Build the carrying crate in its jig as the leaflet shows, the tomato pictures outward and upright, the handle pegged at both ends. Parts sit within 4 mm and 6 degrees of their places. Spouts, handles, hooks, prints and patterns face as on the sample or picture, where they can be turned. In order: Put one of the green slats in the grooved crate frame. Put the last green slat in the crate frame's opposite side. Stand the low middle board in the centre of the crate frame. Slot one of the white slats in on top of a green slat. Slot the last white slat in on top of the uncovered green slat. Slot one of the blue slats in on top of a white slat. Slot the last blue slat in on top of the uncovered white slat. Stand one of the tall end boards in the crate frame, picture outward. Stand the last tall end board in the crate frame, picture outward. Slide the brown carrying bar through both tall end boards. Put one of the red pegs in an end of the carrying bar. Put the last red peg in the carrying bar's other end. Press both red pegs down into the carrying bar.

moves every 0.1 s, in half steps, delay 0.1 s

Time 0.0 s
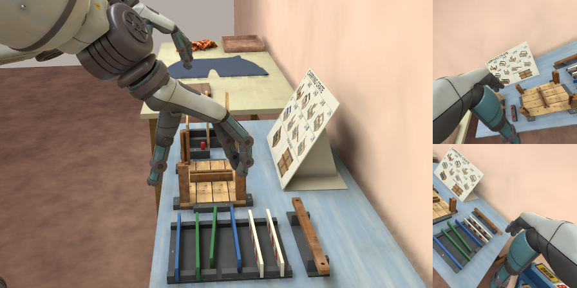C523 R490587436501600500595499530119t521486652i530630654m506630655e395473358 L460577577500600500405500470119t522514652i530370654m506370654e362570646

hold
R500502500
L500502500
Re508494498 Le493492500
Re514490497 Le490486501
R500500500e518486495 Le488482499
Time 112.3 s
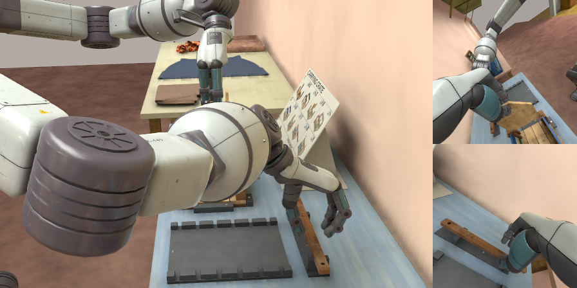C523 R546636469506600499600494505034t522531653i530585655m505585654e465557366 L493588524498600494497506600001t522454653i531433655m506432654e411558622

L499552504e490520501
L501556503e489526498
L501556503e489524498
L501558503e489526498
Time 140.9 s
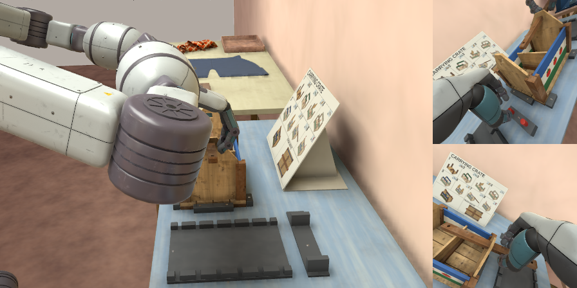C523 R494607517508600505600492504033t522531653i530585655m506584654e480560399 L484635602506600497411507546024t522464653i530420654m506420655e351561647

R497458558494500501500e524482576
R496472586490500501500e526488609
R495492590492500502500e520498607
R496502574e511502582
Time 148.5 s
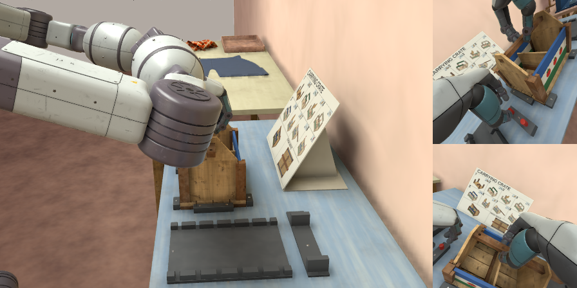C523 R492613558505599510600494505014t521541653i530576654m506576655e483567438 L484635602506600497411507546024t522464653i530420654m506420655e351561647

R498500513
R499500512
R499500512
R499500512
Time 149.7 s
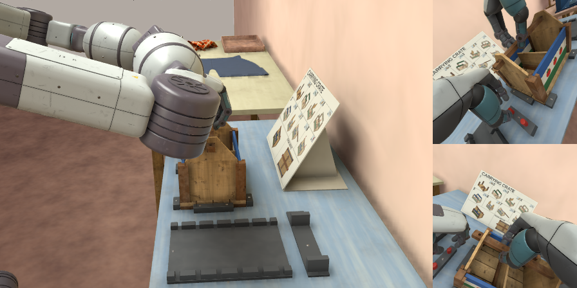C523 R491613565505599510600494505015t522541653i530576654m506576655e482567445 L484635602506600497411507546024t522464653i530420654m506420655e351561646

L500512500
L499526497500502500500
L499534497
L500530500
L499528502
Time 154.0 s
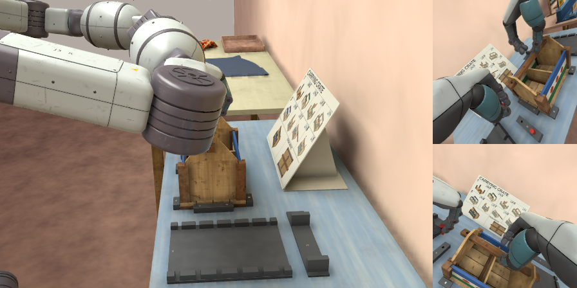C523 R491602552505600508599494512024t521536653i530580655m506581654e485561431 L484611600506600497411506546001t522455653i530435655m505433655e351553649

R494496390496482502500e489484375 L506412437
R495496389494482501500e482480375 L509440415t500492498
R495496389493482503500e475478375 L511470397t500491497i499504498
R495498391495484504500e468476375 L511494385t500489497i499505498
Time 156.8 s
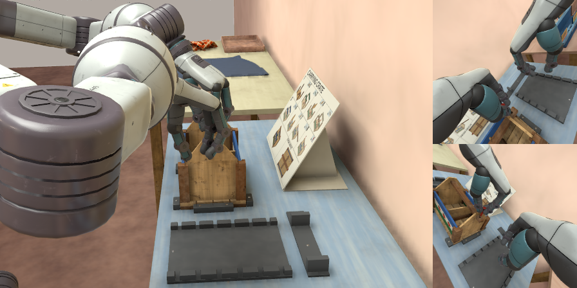C523 R487600486501600499588499547024t521536653i530580655m506581654e462546357 L491600522505600497411506546000t522454653i530435655m506433655e399567628

L500514500
L500514500
L499514502
L499514502
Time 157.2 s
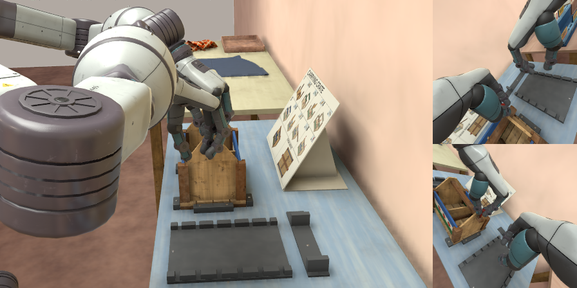C523 R487600486501600499588499547024t521536653i530580655m506581654e462546357 L492602521505600497411506546000t522454653i530435655m506433655e398568627

L500512500
hold
hold
hold
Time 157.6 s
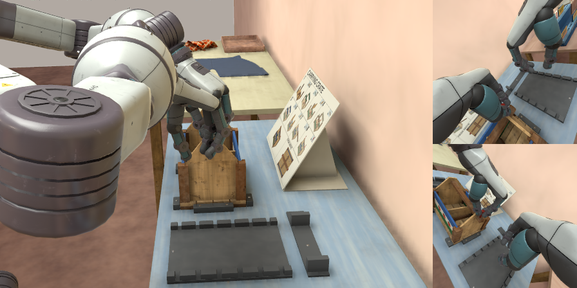C523 R487600486501600499588499547024t521536653i530580655m506581654e462546357 L491603521506600497411507546000t522454653i530435655m506433654e398568627

hold
L499506502t500495499i500503499m500503499
L499504502t499500500i500501500m500501500
Lt500501500i500499500m500499500
hold
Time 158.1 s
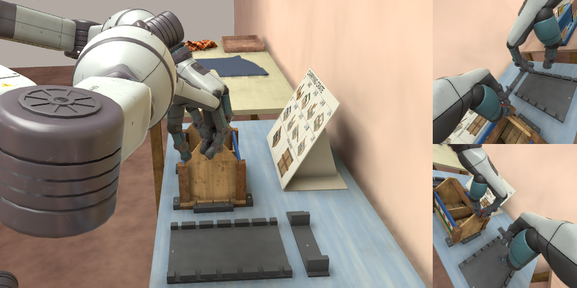C523 R487600486501600499588499547024t521536653i530580655m506581654e462546357 L491603522505600497411506546002t522456654i530434655m505433655e398568627

Lt500501500i500498500m500498500
L500500500i500498500
L500484500t500505500i500494500m500495500
L502466501501502498500t500509499i500485500m501490499e509476504
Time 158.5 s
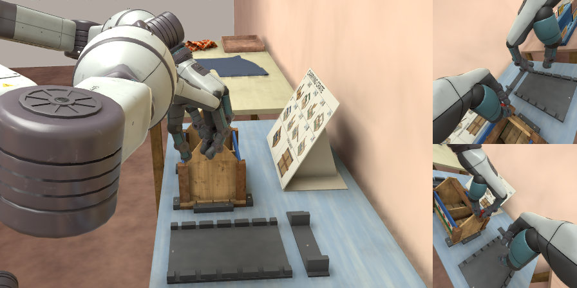C523 R487600486501600499588499547024t521536653i530580655m506581654e462546357 L491603522505600497411506546005t522457654i530433655m505431655e398569627

L499454509t500509499i500486499m501488499
L495456523t500505500i500492500m500492500
L487472552t500501501m500497501
L481490583
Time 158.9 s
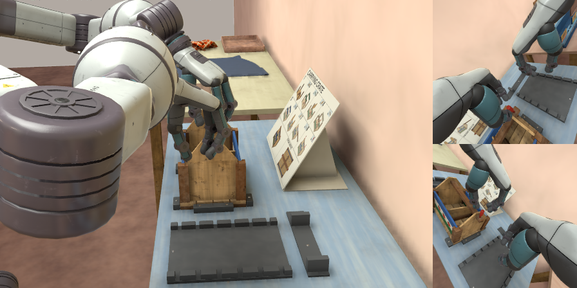C523 R487600486501600500588499547024t521536653i530580655m506581654e462546357 L491595525506600497412507547026t521466653i530419655m506419654e396563631

L474506605t500499500m500501500
L471510613e402472553
L471512615
L471510615
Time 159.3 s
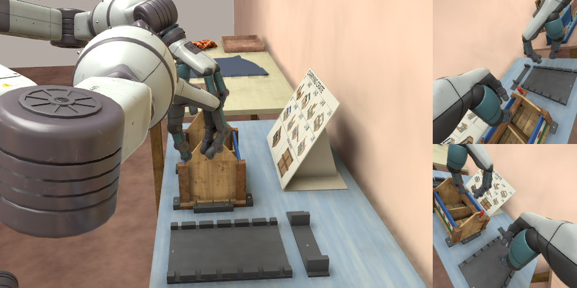C523 R487600486501600500588499547024t521536653i530580655m506581654e462546357 L485595546506600497412507547025t522465653i530419655m506419654e376558642

L471514613
L473512614
L473514614e416466526
L471514615
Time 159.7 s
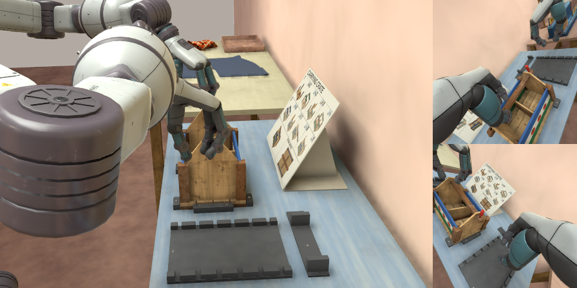C523 R487600486501600500588499547024t521536653i530580655m506581654e462546357 L480598569506600497412507547025t521465653i530419655m506420654e357552648

L473516614
L473524607
L479558582
L488590554
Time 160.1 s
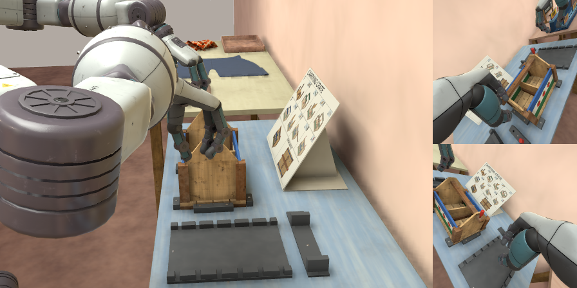C523 R487600486501600500588499547024t521536653i530580655m506581654e462546357 L475601589506600497412507547025t521465653i530419655m506420654e345548650

L491612535e488518497
L495610530
L493592524
L493574517
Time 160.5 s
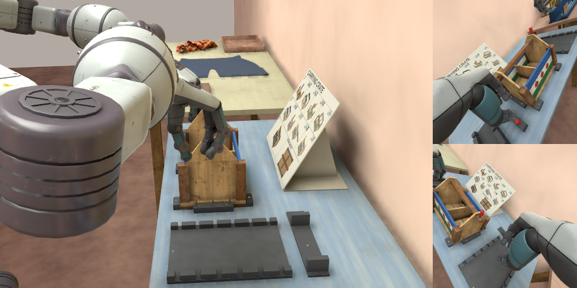C523 R487600486501600500588499547024t521536653i530580655m506581654e462546357 L473624600506600497412507547025t521465653i530420655m506420654e341553649

L496554509
L499540504
L500522500
hold
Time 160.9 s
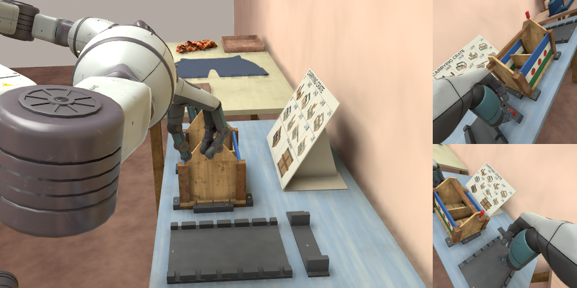C523 R487600486501600499588499547024t521536653i530580655m506581654e462546357 L472634601506600497412507546025t521465653i530420655m506420654e341555649

hold
hold
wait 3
L500512500
L498524499499498502500
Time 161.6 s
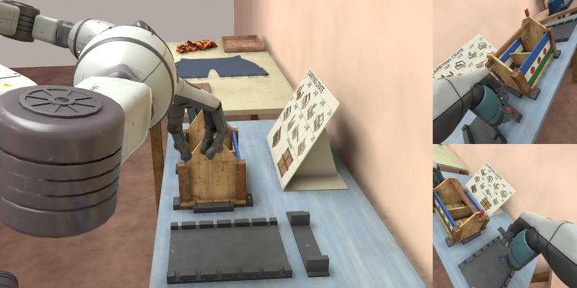C523 R487600486501600499588499547024t521536653i530580655m506581654e462546357 L472635601506600497412507546025t521465653i530420655m506420654e341556649

L498532499
L500530500
L500528500
L500524500
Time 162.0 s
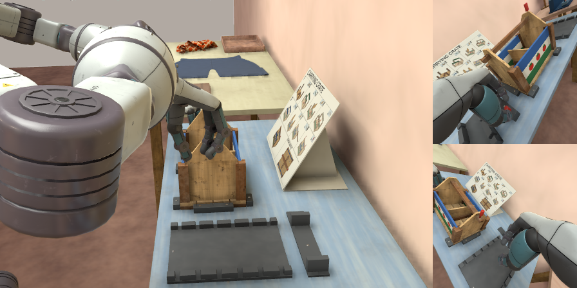C523 R487600486501600499588499547024t521536653i530580655m506581654e462546357 L472640601505600496411506546025t521465653i530420655m506420654e342558648

L500514500
hold
hold
Lt500498500i500503500m500502500
Lt500495500i500506500m500505500
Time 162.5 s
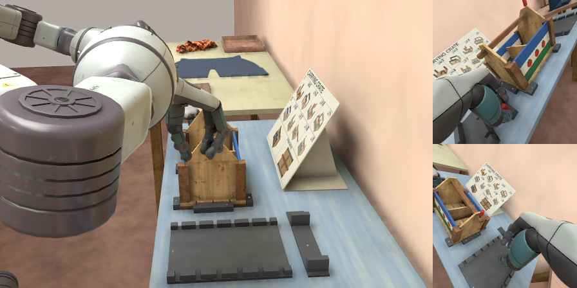C523 R487600486501600499588499547024t521536653i530580655m506581654e462546357 L472643601505600497411506546025t521465653i530420655m506420654e342559648

hold
Lt500495500i500506500m500505500
Lt500496500i500506500m500505500
Lt500496500i500506500m500505500
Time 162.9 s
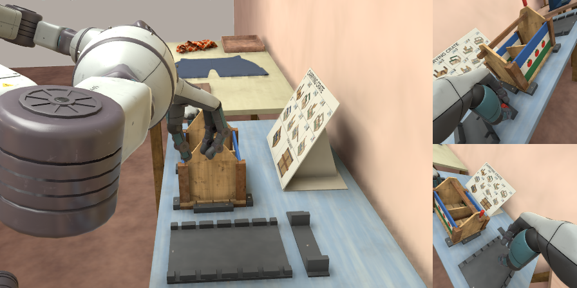C523 R487600486501600499588499547024t521536653i530580655m506581654e462546357 L472643601505600497411506546012t522459653i530427655m506426655e342559648

Lt500496500i500506500m500505500
Lt500495500i500507500m500505500
Lt500495500m500505500
Lt500498499i500503498m500501499
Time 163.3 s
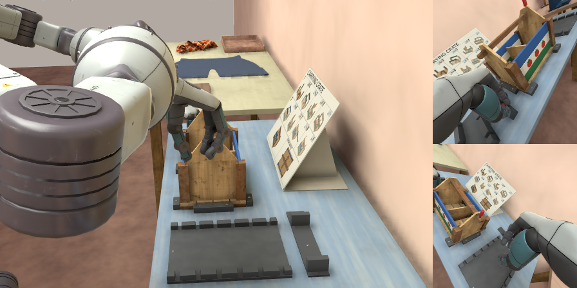C523 R487600486501600499588499547024t521536653i530580655m506581654e462546357 L472643601505600497411506546004t522456654i530433656m506431655e342559648

Lt500494498i500504498m500501499
Lt501490496i500506497m500502498
Lt501489496m500503498
Lt501489497i499506498m500505498
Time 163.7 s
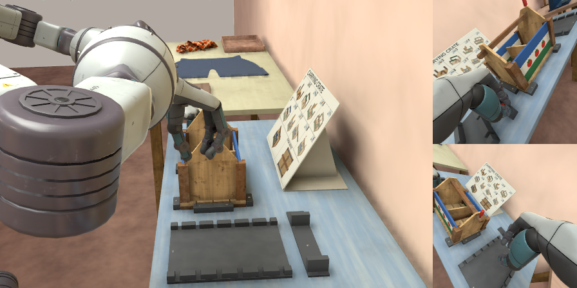C523 R487600486501600499588499547024t521536653i530580655m506581654e462546357 L472643601505600497411506546000t522454653i530435654m505430655e342559648

Lt500491497
hold
hold
R507498519499498502500 L500486500
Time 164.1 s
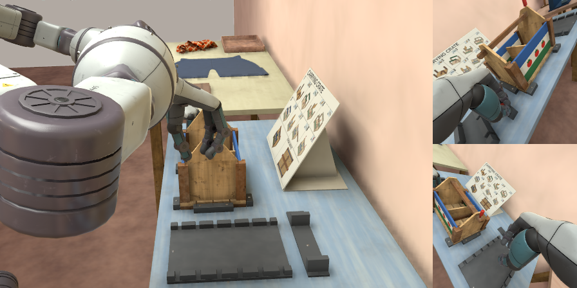C523 R487600486501600499588499547024t521536653i530580655m506581654e462546357 L472643601505600497411506546000t522453653i529436654m505431655e342559648

R511496541499498504500 L500470500500502500500
R521492569497500508500e554500574 L502460501e499478504
R530488589493500510500 L502460501
R535484607492500512500 L503456499
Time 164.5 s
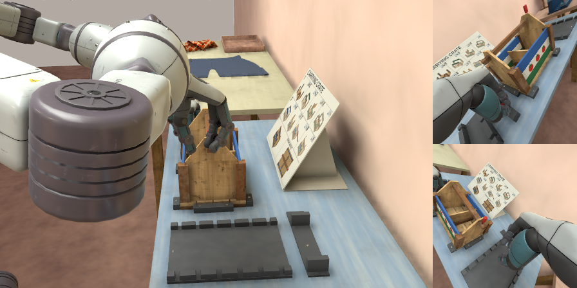C523 R490599495497600498588503547024t521536653i530580655m506581654e467547365 L472637601505600497412506546000t522453653i529436654m505431655e342557648

R532488610494500513500 L504450498
R531492605494500513500e552496616 L510434492
R529500594494500513500 L513418484
R521506569 L518404481
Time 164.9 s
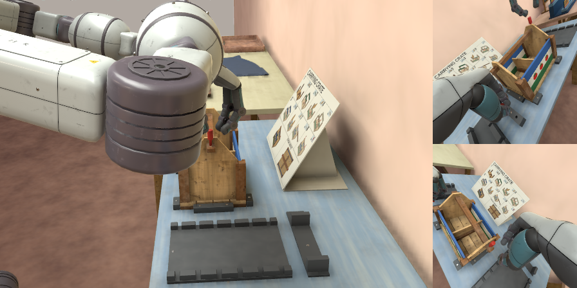C523 R496597517487599493587515547024t521536653i530580655m506581654e480547390 L473625600505600497412506546000t522453653i529436654m505431655e341553649

R513512545 L519400482
R506508521 L524400475m501506497
R501502506 L531404468e540480500
L542418458e555492496
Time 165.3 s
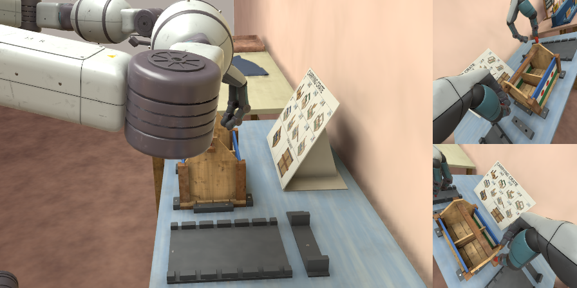C523 R498598526485599491587517546024t521536653i530580655m506581654e484548402 L477605596505600497412506546000t522453653i529436654m505431654e345550650

L551432452e565500493
L550468449
L546494456
L528518473
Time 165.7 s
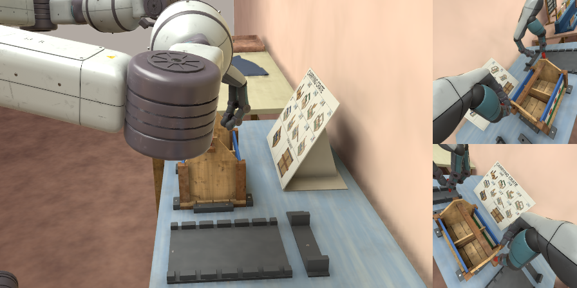C523 R499599525485599492587517547024t521536653i530580655m506581654e484548401 L487594586505600497412506547000t522453653i529436654m505431654e357549648

L511524491
L498518499
hold
hold
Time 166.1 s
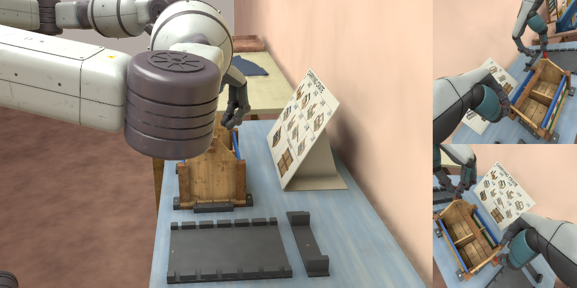C523 R498598526486599492587517547024t521536653i530580655m506581654e484548401 L489598584505600497412506546000t522453653i529436654m505431654e362552647

hold
hold
hold
hold
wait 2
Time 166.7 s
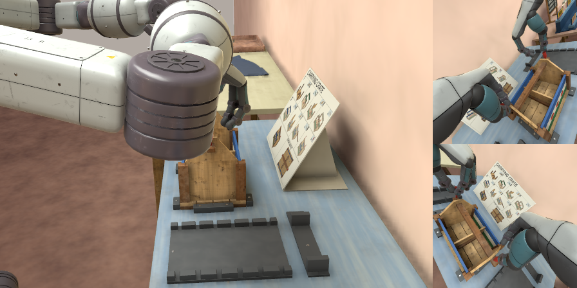C523 R498598525486599492587517547024t521536653i530580655m506581654e484548401 L489598584505600497412506546000t522453653i529436654m505431654e362552647

L502508501
L502514501
L500518500
L500514500
L500514500
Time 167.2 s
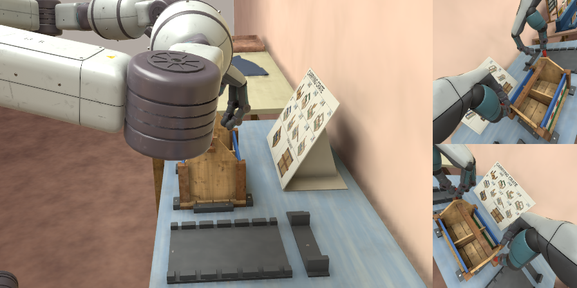C523 R498598525486599492587517547024t521536653i530580655m506581654e484548401 L489600584505600497412506546000t522453653i529436654m505431654e361553647

L501512498t500491498i500503499m501506497
L500514500
L500514500
L500512500
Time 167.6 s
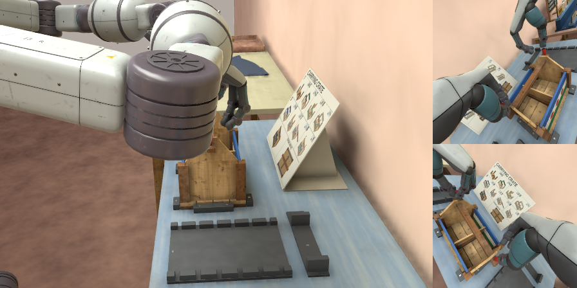C523 R498598525486599492587517547024t521536653i530580655m506581654e484548401 L490602584505600497412506546000t522453653i530436654m505431654e361554647

hold
L500508500
hold
hold
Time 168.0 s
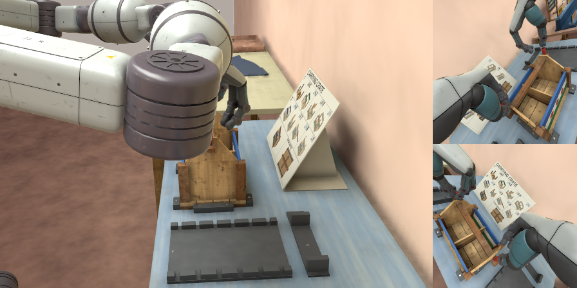C523 R498598525486599492587517547024t521536653i530580655m506581654e484548401 L490603584506600497412506546000t522453653i530436654m506431654e361554647

L499506502t500496498i500502499m500503498
Lt500499500i500501500m500501500
L500504500t500501500i500499500m500499500
hold
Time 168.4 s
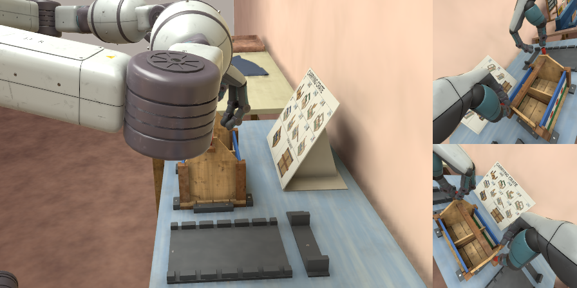C523 R498598525486599492587517547024t521536653i530580655m506581654e484548401 L489603584505600497412506546000t522454653i530436654m505430654e361554647

Lt500501500i500498500m500499500
L500500500t500501500i500498500m500499500
L500488500t500505500i500493500m500495500
L502472501t500510500i500485500m501491500
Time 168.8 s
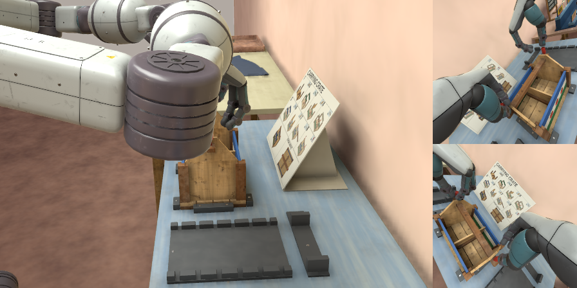C523 R498598525486599492587517547024t521536653i530580655m506581654e484548401 L489603584505600497412506546004t522455653i530434654m505428655e361554647

L503462499502498501500i500485500m501490500
L507462497504498505500t500505500i500490500m500495500e519480501
L515476496507494512500i500497501
L523494494509492518500
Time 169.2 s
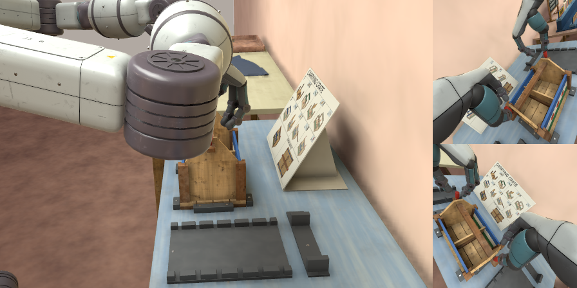C523 R498598526486599492587517547024t521536653i530580655m506581654e484548401 L490597584504600498411504546025t522464653i530420654m506419655e363552647

L526510493511490524500i500501500
L526508493512490522500
L519506496509492518500
L512502496505496511500
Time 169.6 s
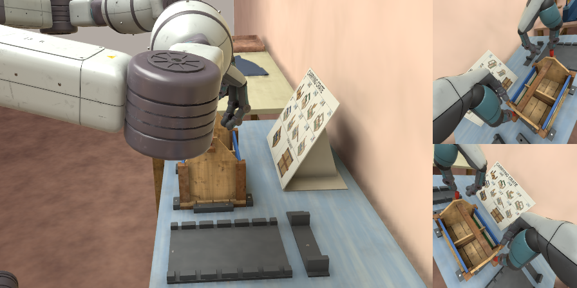C523 R499599525485599492587517547024t521536653i530580655m506581654e484548401 L494597583489599504409488540024t522464653i530420655m505419655e376551643

L506502499504498505500
L502500501502500501500
L500500500
hold
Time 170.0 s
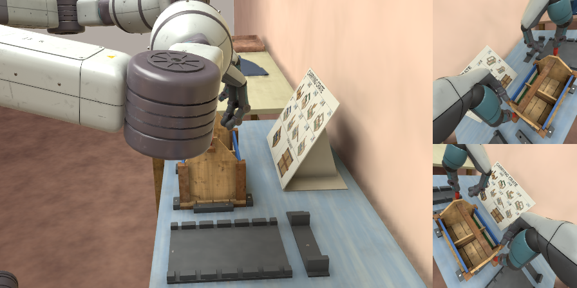C523 R498598525486599492587517547024t521536653i530580655m506581654e484548401 L496597583484598507409483538024t522464653i530420654m505419655e381551642

hold
hold
hold
R501508498499502502500 L502506501
R501514498 L503514502
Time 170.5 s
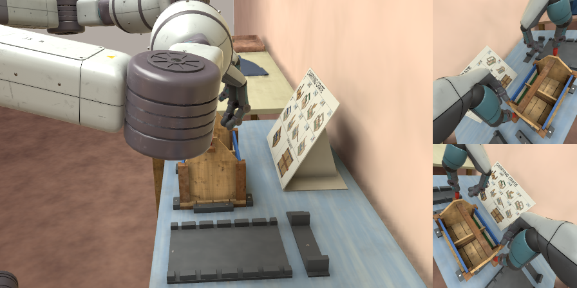C523 R498598525485599492587517546024t521536653i530580655m506581654e484548401 L496598582484598507409483538024t522464653i530420654m505419655e381551642

R500518500 L503518502
R499516502 L500516500
R499518502 L496518499
R500522500t501500500 L496522499
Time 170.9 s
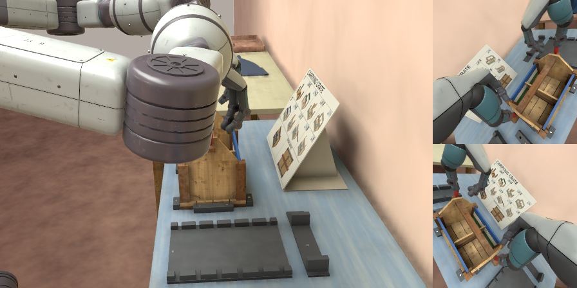C523 R498601525485598492587517546024t520536653i530580655m506581654e484549402 L496600582484598507409483538024t521464653i530420654m505419655e381552641

R502524501 L497526501
R502526501 L500526500
R502526501t502500500 L500526500
R500524500e499504502 L500524500498500499500
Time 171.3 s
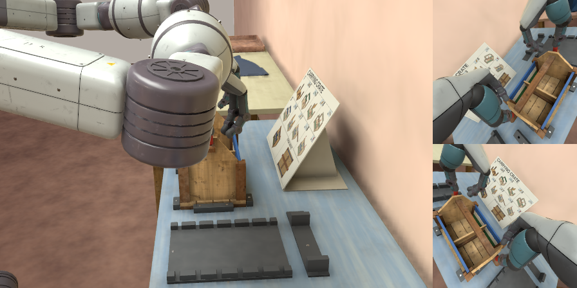C523 R498604525484598491587518546024t520536653i530580655m506581654e483551402 L495603582484598507409483538024t521465653i530420654m505419655e380553641

R500524500 L500524500
R499526502 L501528503t500499500
R502526501
R502526501
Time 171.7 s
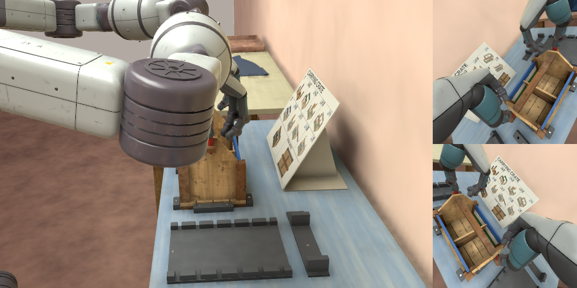C523 R498605525484598492587518546023t520537652i530580655m506581654e483551402 L495604582484599507409483538024t520465653i530420654m505419655e380554641

Rt503499501
R502526501 Lt502499501
Rt503498502
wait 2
Rt504498502
R502524501 L502526501
R502512501t504497501 L502512501
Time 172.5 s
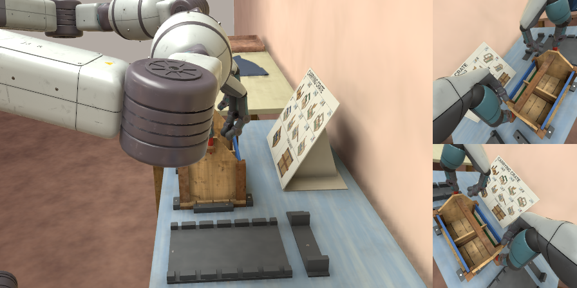C523 R498605525484598491587518546023t521537653i530580655m506581654e483551402 L495604582484598507409483538024t521464653i530420654m505419655e380554641

R502496501t504497501 L501496503t502499500
R500480500 L501478503e494484506
R497464498 L498462503t502499500
R490458479502500494500t499500499 L488458518498500496500t501500500
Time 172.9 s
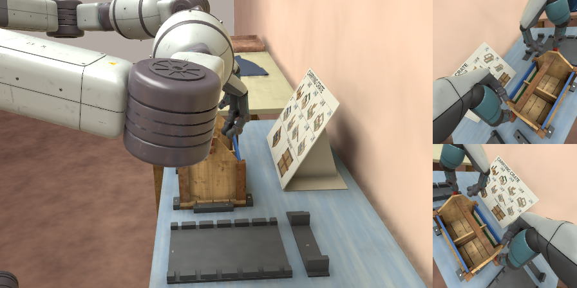C523 R499603525484598491587518546025t524534654i530580655m506581654e484550402 L495603583484598507409482538024t522464653i530420654m505419655e380553642

R483466457503500492500t497501499 L477468538497500493500t499500500
R473474432505500489500e478484421 L466476566494500487500
R468480414507500486500e466484399 L458478585494500484500
R465482407507500486500t499501500 L452482591493500486500t499501500
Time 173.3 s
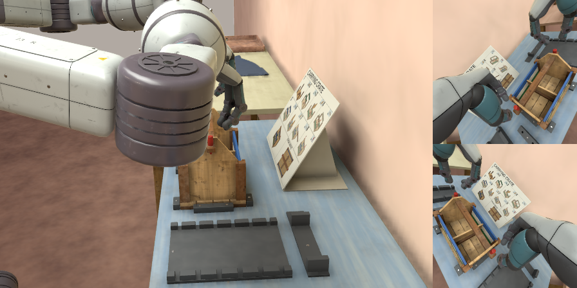C523 R496596518489599493588512546025t522535653i530580655m506581654e481547393 L492595590489599505408488538023t522464653i530420654m505419655e371549645

R465484415506500487500 L456482581494500487500
R475488436506500492500 L468490563495500489500
R485494457503500495500 L481494543497500493500
R494500479 L491500521
